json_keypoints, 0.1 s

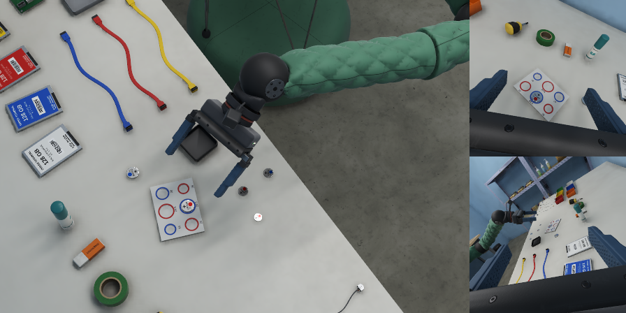R 683 -581 236, 63 76 -14, 69 -63 -36, 110. L 913 -109 122, 64 -55 -53, -62 -78 6, 110. Camera 1473 16 1422, -41 -4 -91, -6 100 -1
{"right": {"points": [607.6, -672.3, 252.9, 638.5, -539.5, 259.1, 727.9, -621.8, 212.8]}, "left": {"points": [835.5, -42.9, 185.5, 872.6, -160.1, 126.3, 953.1, -58.3, 118.0]}}

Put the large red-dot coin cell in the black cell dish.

{"right": {"points": [607.7, -672.5, 252.6, 638.6, -539.7, 258.7, 728.0, -622.0, 212.6]}, "left": {"points": [842.5, -57.1, 175.6, 883.5, -170.1, 111.1, 960.5, -65.4, 107.5]}}
